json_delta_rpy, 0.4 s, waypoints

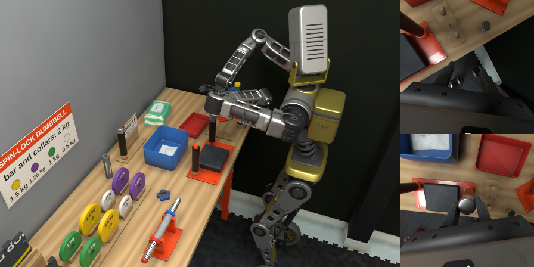R 428 31 179, 16 6 -98, 34 -94 0, 35. L 260 -49 137, 26 -22 -94, -64 -77 0, 58. Base. Camera -42 1367 1183, 29 -73 -62, -92 -39 2

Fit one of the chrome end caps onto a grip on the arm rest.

{"right": {"position": {"x": 0.0, "y": -1.1, "z": 0.8}, "grip": 0.48}, "left": {"position": {"x": -0.4, "y": -0.2, "z": -0.1}, "rotation": {"roll": 0.0, "pitch": -0.1, "yaw": 0.0}}, "base": {"forward": 0.0, "left": 0.1, "turn_left": 0.0}}
